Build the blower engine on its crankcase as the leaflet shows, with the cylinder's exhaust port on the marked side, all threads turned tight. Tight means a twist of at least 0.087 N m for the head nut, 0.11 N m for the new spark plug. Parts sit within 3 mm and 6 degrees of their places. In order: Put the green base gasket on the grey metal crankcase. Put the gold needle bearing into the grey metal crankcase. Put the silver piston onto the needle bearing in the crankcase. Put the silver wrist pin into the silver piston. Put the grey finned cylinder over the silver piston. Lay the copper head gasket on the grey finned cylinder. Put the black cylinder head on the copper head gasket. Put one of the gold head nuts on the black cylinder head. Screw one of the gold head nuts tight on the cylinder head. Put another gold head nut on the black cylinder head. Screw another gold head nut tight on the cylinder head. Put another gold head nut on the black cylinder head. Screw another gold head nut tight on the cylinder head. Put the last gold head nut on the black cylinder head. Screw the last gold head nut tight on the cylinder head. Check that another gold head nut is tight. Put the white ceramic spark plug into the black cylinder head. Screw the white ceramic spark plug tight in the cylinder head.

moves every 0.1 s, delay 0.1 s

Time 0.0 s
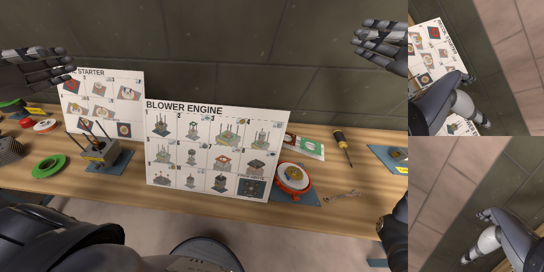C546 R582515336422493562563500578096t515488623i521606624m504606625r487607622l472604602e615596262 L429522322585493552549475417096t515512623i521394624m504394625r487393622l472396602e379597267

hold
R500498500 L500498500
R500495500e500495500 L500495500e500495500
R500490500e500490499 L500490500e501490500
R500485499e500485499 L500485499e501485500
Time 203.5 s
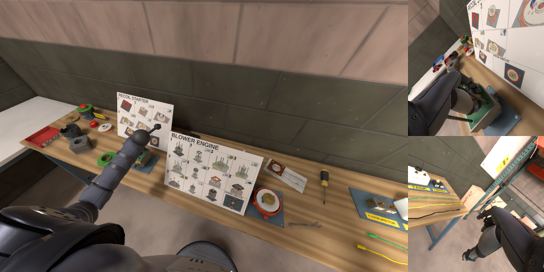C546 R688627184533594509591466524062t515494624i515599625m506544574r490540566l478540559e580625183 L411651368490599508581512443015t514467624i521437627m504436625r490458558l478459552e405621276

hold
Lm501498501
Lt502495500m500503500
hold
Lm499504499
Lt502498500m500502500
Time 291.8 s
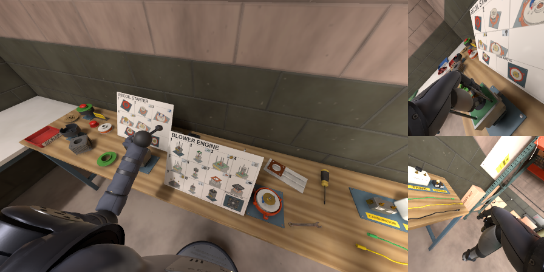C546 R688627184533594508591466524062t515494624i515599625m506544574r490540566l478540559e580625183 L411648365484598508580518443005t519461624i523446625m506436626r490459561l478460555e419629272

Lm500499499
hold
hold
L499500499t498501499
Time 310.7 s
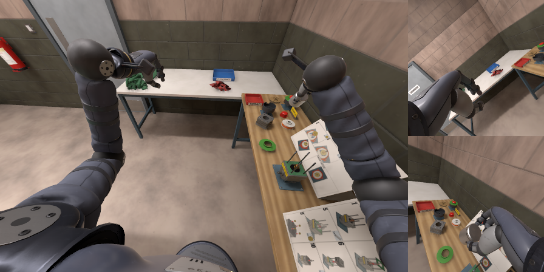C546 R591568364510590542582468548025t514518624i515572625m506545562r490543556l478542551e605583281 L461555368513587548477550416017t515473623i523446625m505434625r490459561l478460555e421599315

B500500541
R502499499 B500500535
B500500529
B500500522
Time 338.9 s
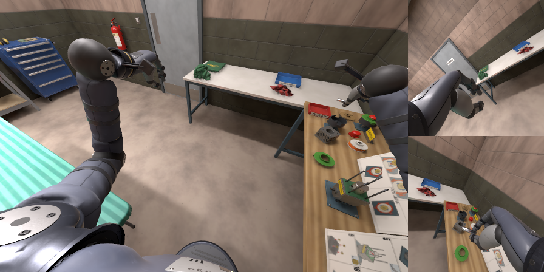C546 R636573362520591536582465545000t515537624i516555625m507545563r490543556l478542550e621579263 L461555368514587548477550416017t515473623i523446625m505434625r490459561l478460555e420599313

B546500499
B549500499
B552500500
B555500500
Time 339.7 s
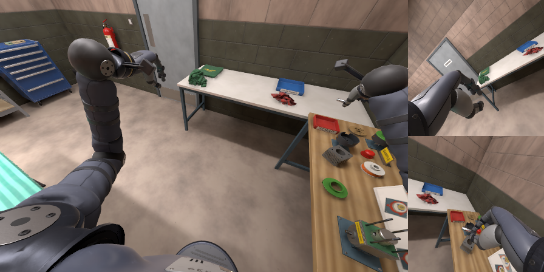C546 R636573362520591536582465545000t515537624i516555625m507545563r490543556l478542550e621579262 L461555368514587548477550416017t515473623i523446625m505434625r490459561l478460555e420599312

B566500499
B567500499
B569500500
B570500500
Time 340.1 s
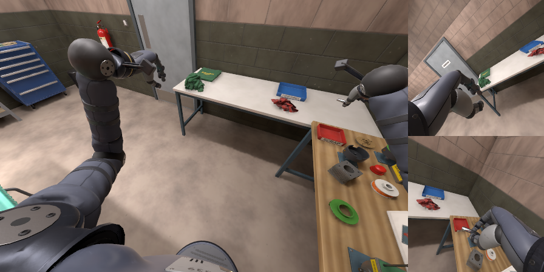C546 R636573362520591536582465545000t515537624i516555625m507545563r490543556l478542550e621579262 L461555368514587548477550416017t515473623i523446625m505434625r490459561l478460555e420599311

B571500500
B572500500
B572500500
B572500499
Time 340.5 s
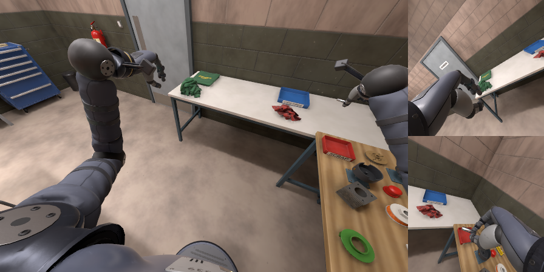C546 R636573362520591536582465545000t515537624i516555625m507545563r490543556l478542550e621579261 L461555368514587548477550416017t515473623i523446625m505434625r490459561l478460555e420599311

B573500499
B573500500
B572500500
B571500500
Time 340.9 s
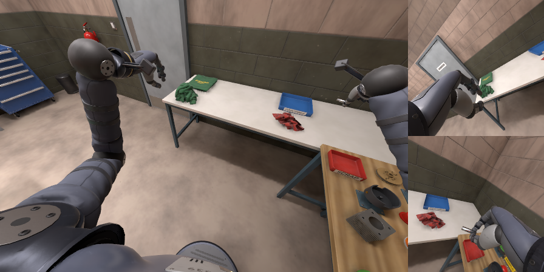C546 R636573362520591536582465545000t515537624i516555625m507545563r490543556l478542550e620579261 L461555368514587548477550416017t515473623i523446625m505434625r490459561l478460555e420599311

B571500500
B570500500
B569500499
B567500499
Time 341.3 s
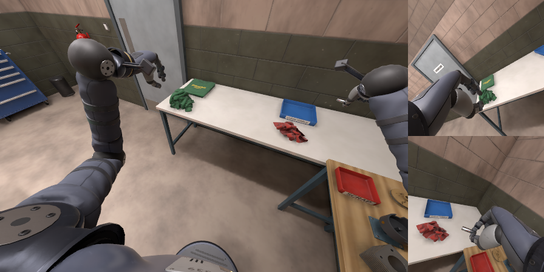C546 R636573362520591536582465545000t515537624i516555625m507545563r490543556l478542550e621579262 L461555368514587548477550416017t515473623i523446625m505434625r490459561l478460555e420599311

B566500500
B564500500
B562500500
B560500500
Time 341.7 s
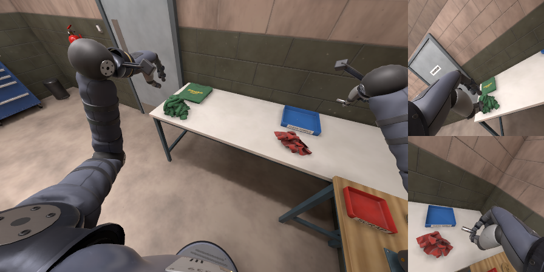C546 R636573362520591536582465545000t515537624i516555625m507545563r490543556l478542550e621579262 L461555368514587548477550416017t515473623i523446625m505434625r490459561l478460555e420599311

B557500500
B554500499
B552500499
B550500500
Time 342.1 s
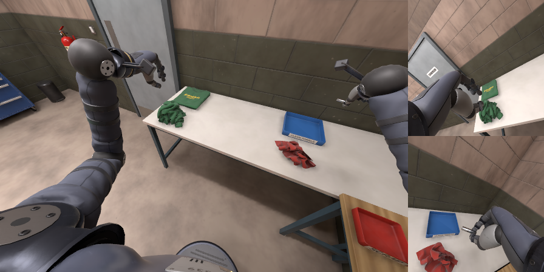C546 R636573362520591536582465545000t515537624i516555625m507545563r490543556l478542550e621579262 L461555368514587548477550416017t515473623i523446625m505434625r490459561l478460555e420599312

B546500500
B543500500
B540500500
B536500500
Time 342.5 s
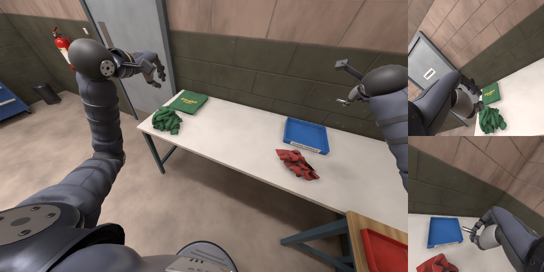C546 R636573362520591536582465545000t515537624i516555625m507545563r490543556l478542550e621579263 L461555368514587548477550416017t515473623i523446625m505434625r490459561l478460555e420599312

B532500500
B529500500
B526500500
B522500500
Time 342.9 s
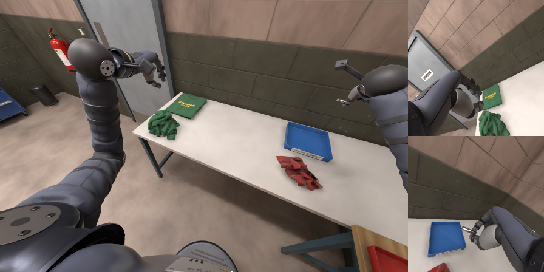C546 R636573362520591536582465545000t515537624i516555625m507545563r490543556l478542550e621579264 L461555368514587548477550416017t515473623i523446625m505434625r490459561l478460555e420599313

B518500500
B514500500
B509500500
B505500500
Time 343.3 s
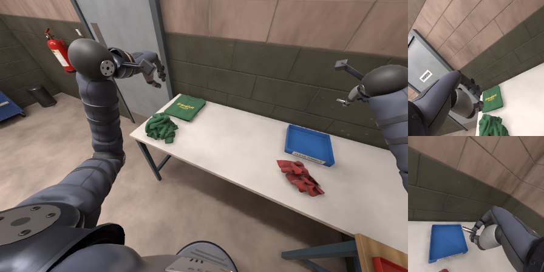C546 R636573362520591536582465545000t515537624i516555625m507545563r490543556l478542550e621579264 L461555368514587548477550416017t515473623i523446625m505434625r490459561l478460555e421599314

B502500499
B501500496
B500500491
B500500484
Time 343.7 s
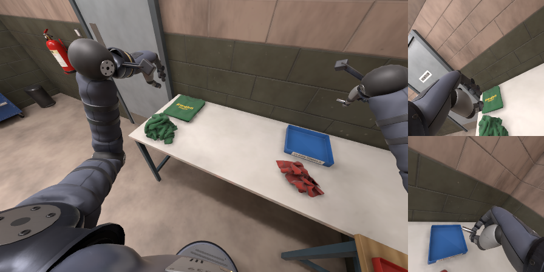C546 R636573362520591536582465545000t515537624i516555625m507545563r490543556l478542550e622579266 L461555368514587548477550416017t515473623i523446625m505434625r490459561l478460555e421599315

B500500477
R502500499 L502500500 B500500470
B500500465
R501500498 B500500460
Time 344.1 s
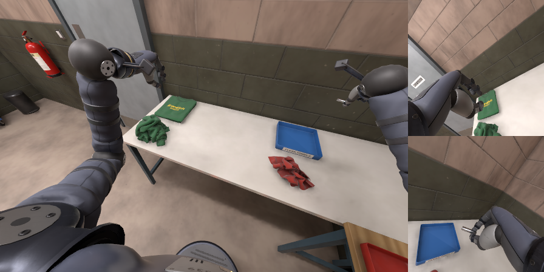C546 R637573362520591536582465545000t515537624i516555625m507545563r490543556l478542550e621579267 L462555368514587548477550416017t515473623i523446625m505434625r490459561l478460555e420599314

B500500454
B500500449
R501499499 L501499499 B500500444
B500500440
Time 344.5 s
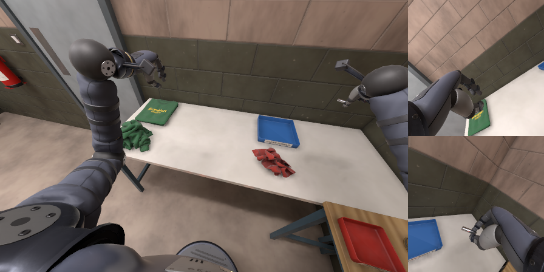C546 R637573362520591536582465545000t515537624i516555625m507545563r490543556l478542550e621579267 L462555368514587548477550416017t515473623i523446625m505434625r490459561l478460555e419599313

B500500435
R501500499 L501500500 B500500431
B500500428
B500500425
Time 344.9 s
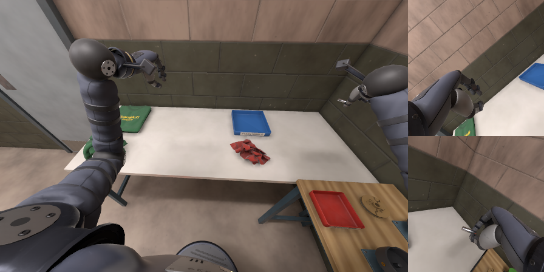C546 R637573362520591536582465545000t515537624i516555625m507545563r490543556l478542550e621579268 L462555368514587548477550416017t515473623i523446625m505434625r490459561l478460555e418599313

B500500422
B500500420
R500500499500501500500 B500500418
B500500417
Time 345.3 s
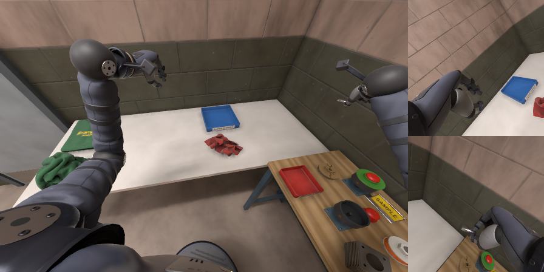C546 R637573362520591536582465545000t515537624i516555625m507545563r490543556l478542550e620579268 L462555368514587548477550416017t515473623i523446625m505434625r490459561l478460555e418599312

R500499499 L500499499 B500500416
B500500416
B500500416
B500500417
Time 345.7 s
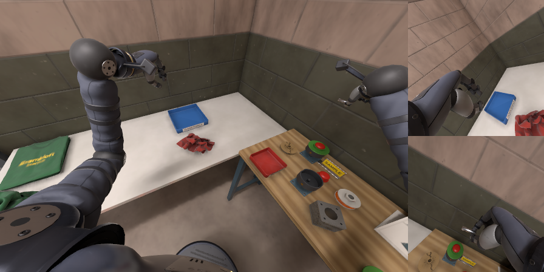C546 R637573362520591536582465544000t515537624i516555625m507545563r490543556l478542550e620579269 L462555368514587548477550416017t515473623i523446625m505434625r490459561l478460555e418599312

B500500418
B500500420
B500500422
B500500425
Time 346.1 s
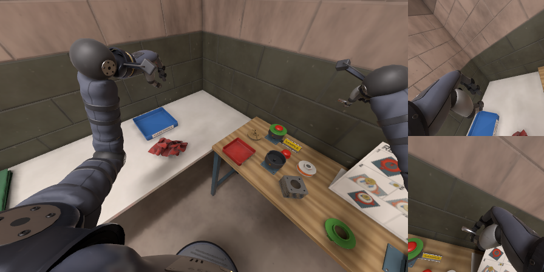C546 R637573362520591536582465544000t515537624i516555625m507545563r490543556l478542550e620579269 L462555368514587548477550416017t515473623i523446625m505434625r490459561l478460555e418599313

B500500428
B500500432
B500500436
B500500440
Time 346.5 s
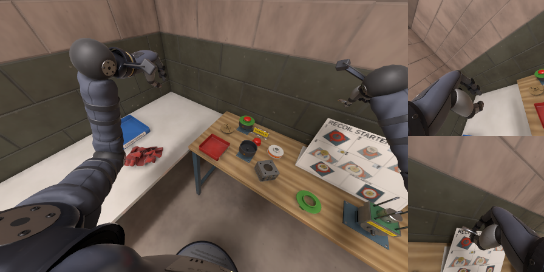C546 R637573362520591536582465544000t515537624i516555625m507545563r490543556l478542550e620579268 L462555368514587548477550416017t515473623i523446625m505434625r490459561l478460555e419599313

R498500500 B500500445
L499500499 B500500450
B500500455
R499499500 L498500500 B500500461
